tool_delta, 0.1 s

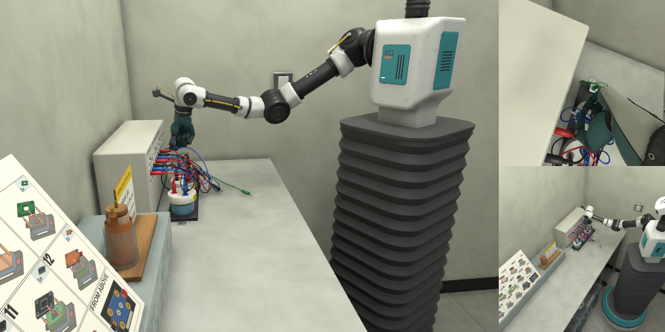R -271 367 1228, -24 85 -47, 6 50 86, 0, tips 19 36 106, 19 56 107, 7 46 62, -10 44 55, -23 42 50. Base. Camera 512, 0 33 95, 100 0 0

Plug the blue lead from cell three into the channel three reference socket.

R496500499501504500501t502509496i502490494m500500500r500500499l500500499 B500500500
